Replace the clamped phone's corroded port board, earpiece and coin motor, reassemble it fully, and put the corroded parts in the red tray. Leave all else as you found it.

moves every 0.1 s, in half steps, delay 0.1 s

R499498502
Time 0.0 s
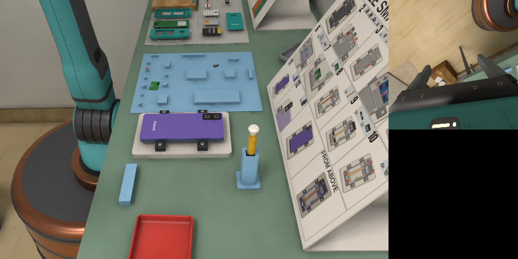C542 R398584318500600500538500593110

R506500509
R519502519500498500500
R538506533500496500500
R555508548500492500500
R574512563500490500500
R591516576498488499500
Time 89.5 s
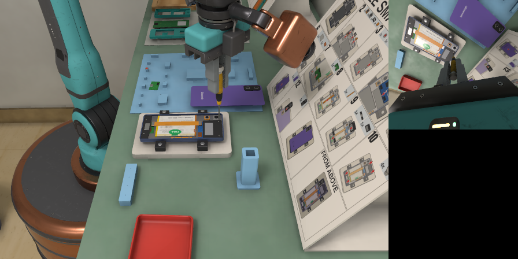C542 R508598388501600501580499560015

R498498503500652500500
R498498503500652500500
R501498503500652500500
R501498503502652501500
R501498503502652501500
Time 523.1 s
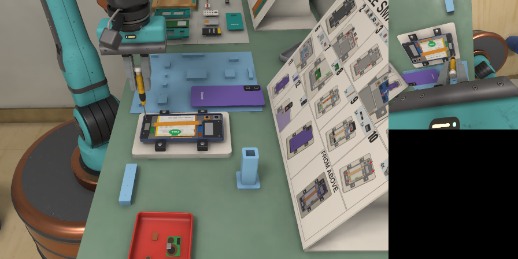C542 R472599392500600500400500509015

R500506500501654498500
R500506500500654500500
R500506500500654500500
R498506499500654500500
R498506499500654500500
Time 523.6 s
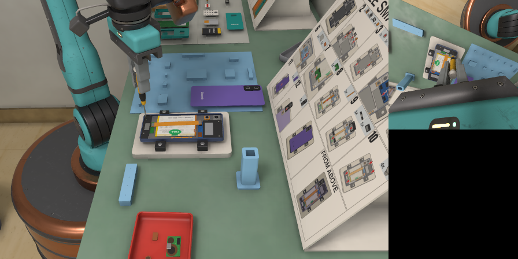C542 R472599392500600500454500589015

R498506499500654500500
R498506499500654500500
R498506499498652499500
R498506499498652499500
R497506501497652501500
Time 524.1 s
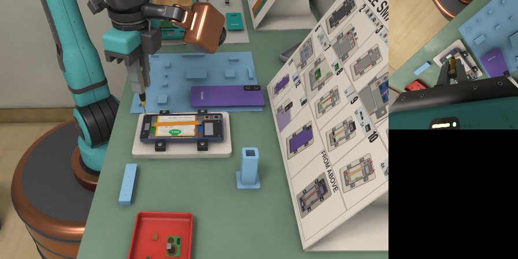C542 R472599391500600501551499586015

R497504501500654500500
R497504501500654500500
R497504501500654500500
R497504501502654501500
R497504501502654501500
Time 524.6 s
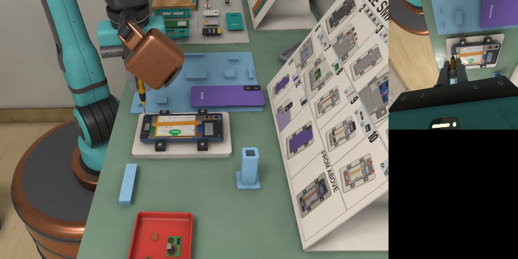C542 R472599391501600500600499502015

R497504501502652501500
R497504501502652501500
R497504501502652501500
R496504502502654501500
R496504502502654501500
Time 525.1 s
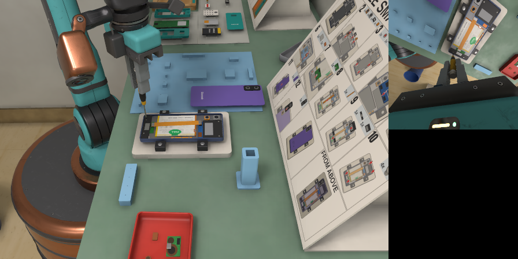C542 R471599391501600500555500416015

R498504503502654501500
R499504502502652501500
R499504502502648501500
R499504502502616501500
R499504502502572501500
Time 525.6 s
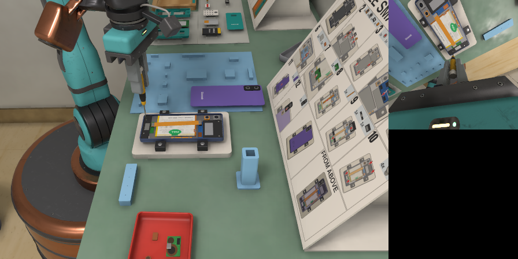C542 R471599392500600500458500409015

hold
hold
hold
hold
R497496501
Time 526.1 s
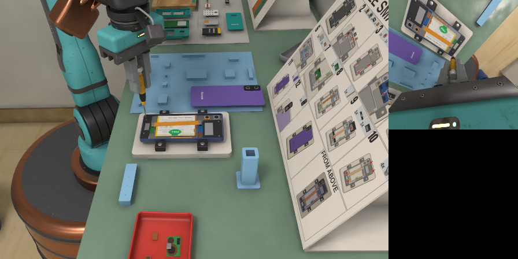C542 R471599392500600500432500427015

R497490501500492500500
R497488501500454500500
R497488501500410500500
R498492499500374500500
R498496499500358500500
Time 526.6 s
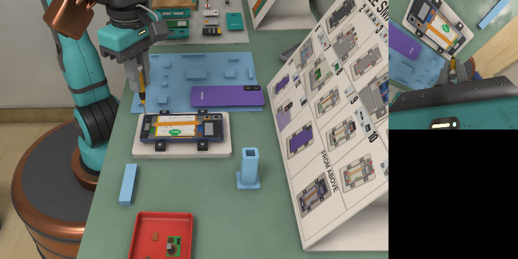C542 R471598392500600500446500416015

R498498499498352499500
R498498499498350499500
R498498499498348499500
R500498500498348499500
R500498500498348499500
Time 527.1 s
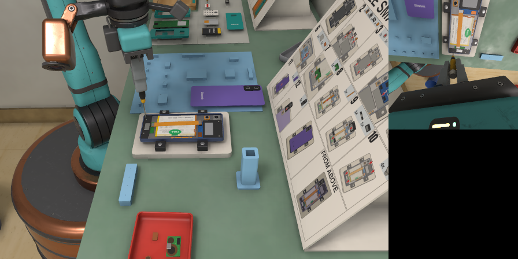C542 R471598391500600500539500408015

R500498500498348499500
R499498502500348500500
R499498502500348500500
R499498502500348500500
R499498502501348498500
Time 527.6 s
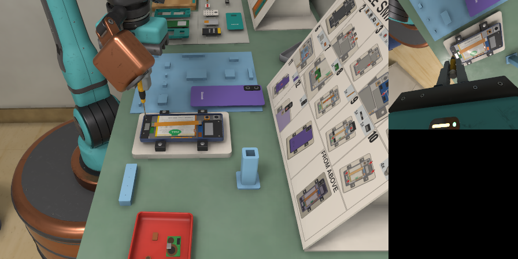C542 R472598391499600500599501484015

R501498503501350498500
R501498503501350498500
R499498502501348498500
R498498503500348500500
R498498503500348500500
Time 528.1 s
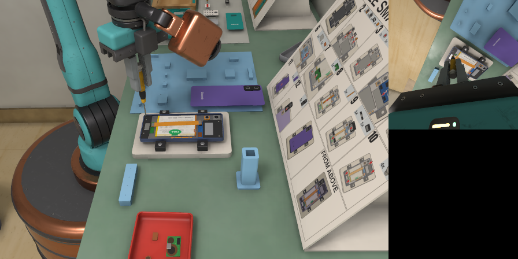C542 R472598391500600500566500575015

R498498503500348500500
R496498502500348500500
R496498502500348500500
R496498502502348501500
R497498501502348501500
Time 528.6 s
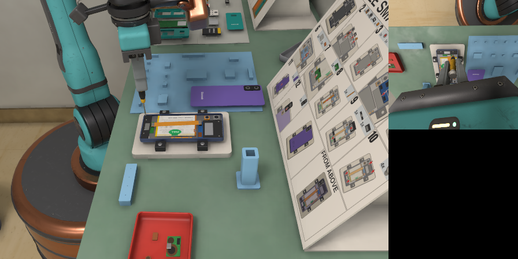C542 R472598392500600499471501596015

R497498501502348501500
R497498501500348500500
R497498501500348500500
R497498501500350500500
R497500501499370502500
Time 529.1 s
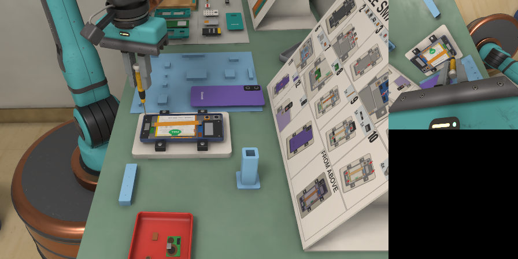C542 R472598392501600500403501526015

R497502501499412502500
R497506501
R497510501500482500500
R497512501500514500500
R499508502500560500500
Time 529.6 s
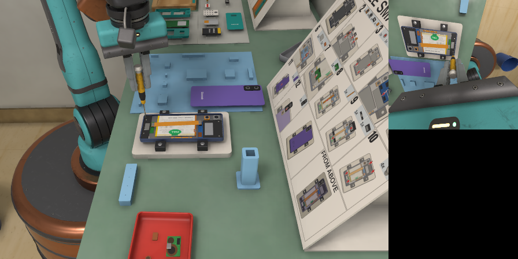C542 R471598392500600500405500468015

R499506502500606500500
R500506500500636500500
R500506500501648498500
R500506500501652498500
R500506500501652498500
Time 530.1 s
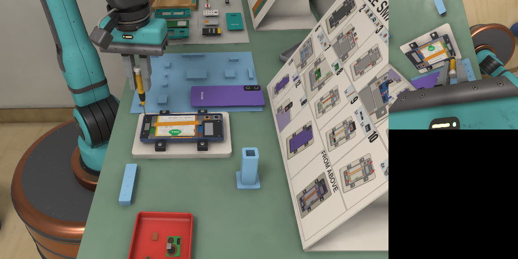C542 R471599392500600500404500528015

R500506500501652498500
R500506500500652500500
R500506500500654500500
R500506500500654500500
R500506500498654499500
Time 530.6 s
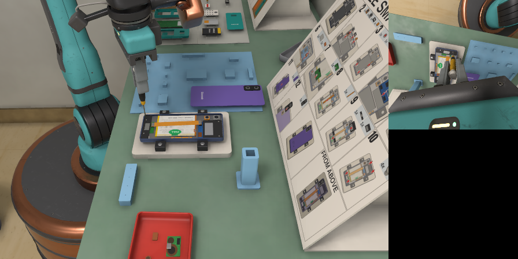C542 R472599392500600500473500596015

R498506499498652499500
R498506499498652499500
R498506499498652499500
R498506499500652500500
R498506499500654500500
